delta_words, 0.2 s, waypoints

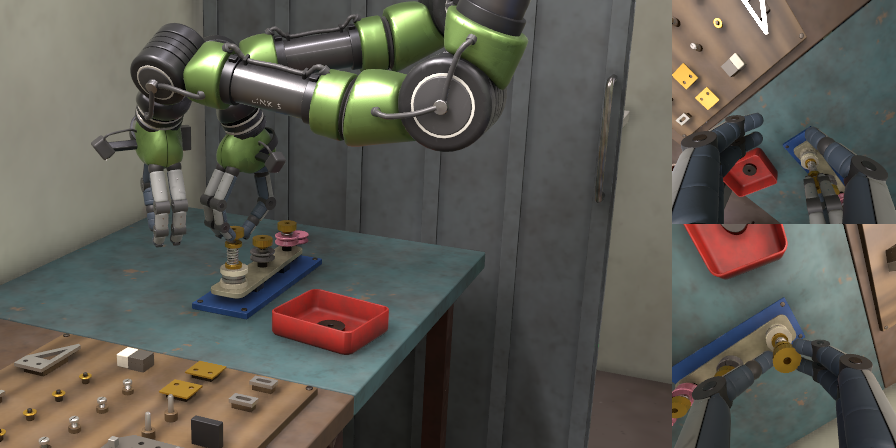R -134 446 1382, -14 98 -11, -73 -18 -66, 18, tips 0 -17 143, 12 17 145, -12 18 145. L -221 407 1266, 0 100 0, -41 0 91, 46, tips 0 32 146, 12 -31 146, -12 -31 147. Base. Camera 560, 1 30 95, 100 -2 0

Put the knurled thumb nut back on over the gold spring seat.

R right 1 down 1 near 1 cw 38 close 15t500536478i500468482m500466481 L right 0 close 1t500500500i500500500m500500500 B500500500
